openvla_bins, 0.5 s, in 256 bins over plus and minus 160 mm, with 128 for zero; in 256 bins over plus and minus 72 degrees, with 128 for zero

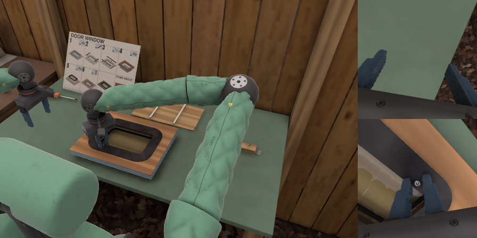R -300 97 1135, 0 77 64, -82 37 -44, 17. L -574 -9 1175, -1 77 64, -36 59 -72, 88. Base. Camera 870, 1 -77 -64

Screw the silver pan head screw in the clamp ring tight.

128 128 128 128 125 125 0 128 128 128 128 128 128 204 128 128 128
